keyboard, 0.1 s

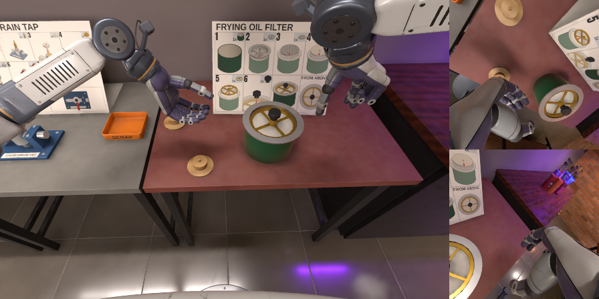R 238 285 348, 0 100 0, 93 0 37, 65, tips 15 7 124, 23 86 125, 6 87 125, -10 40 66, -21 39 60. L -46 328 410, 96 26 -11, 24 -96 -12, 30, tips 15 -24 124, 21 -69 125, 4 -69 125, -12 -70 122, -28 -72 109. Base. Head 0 51. Camera 531, 0 78 62, 100 0 0

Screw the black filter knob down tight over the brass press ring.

R> x1
